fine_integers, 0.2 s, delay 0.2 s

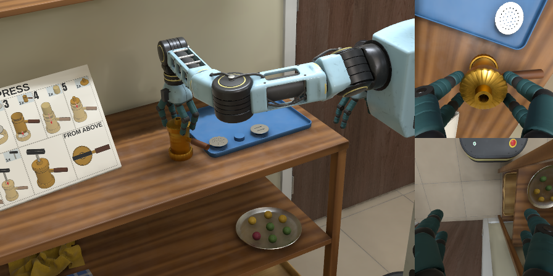R 406 -63 -25, 0 0 -100, 0 100 0, 112, tips 19 -66 131, 19 66 131, -19 66 131, -19 -66 131. L 427 535 103, 0 0 -100, -94 -35 0, 54, tips 19 34 130, 19 -36 131, -19 -36 131, -19 35 131. Base. Camera -991 1034 948, 79 -33 -51, -41 -91 -5
40625,-6324,-2549,-4,-31387,35,11170,1857,-6584,13116,1857,6568,13122,-1857,6568,13122,-1857,-6568,13122,42665,53484,10290,-25768,17910,30,5410,1908,3444,13004,1857,-3587,13070,-1857,-3620,13085,-1857,3550,13070,0,0,0

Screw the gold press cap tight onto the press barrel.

40634,-6301,-2543,-4,-31400,20,11170,1857,-6583,13117,1857,6567,13123,-1857,6567,13123,-1857,-6567,13123,42651,53511,10409,-30702,6615,63,6820,1901,4220,13115,1857,-4292,13078,-1857,-4341,13089,-1857,4150,13070,2,13,-2
